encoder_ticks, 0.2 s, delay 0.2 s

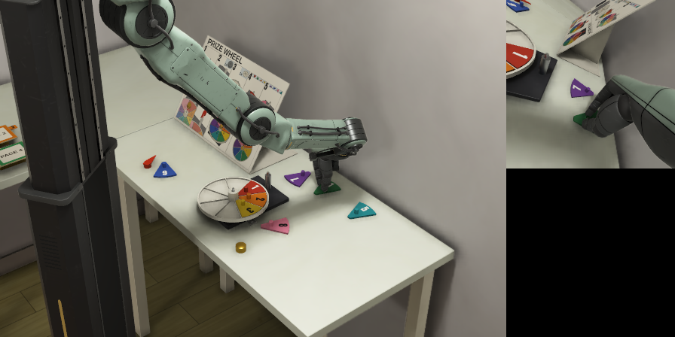R joints -51 32 39 39 -65 -89, 348 524 27, 0 0 -100, -56 83 0, 0, tips 20 42 149, 22 67 150, 8 53 81, -13 49 73. Torso joints 811. Base. Camera 735 -1331 1367, -25 79 -56, 95 30 0
1469,2416,2489,2496,1308,1039,0,20,42,149,22,67,150,8,53,81,-13,49,73,811,0,0,2048

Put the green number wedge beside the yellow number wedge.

1466,2362,2612,2471,1299,1149,0,21,51,146,23,59,148,8,54,76,-13,50,69,811,0,0,2048
